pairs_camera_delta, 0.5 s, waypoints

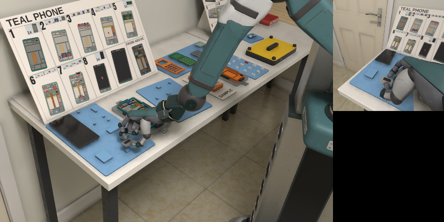R -112 94 1016, -43 89 18, -74 -46 50, 8, tips 17 30 107, 18 62 108, 7 44 67. Base. Camera 1507, 7 -81 -58

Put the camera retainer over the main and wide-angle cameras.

position x=+1 y=-19 z=-13 rotation rx=-0.2 ry=+0.3 rz=+0.2 grip=-8 thumb thumb_x=+0 thumb_y=+3 thumb_z=-2 index index_x=+0 index_y=-5 index_z=-2 middle middle_x=+0 middle_y=+0 middle_z=-1 | base forward=+1 left=+0 turn_left=-0.1
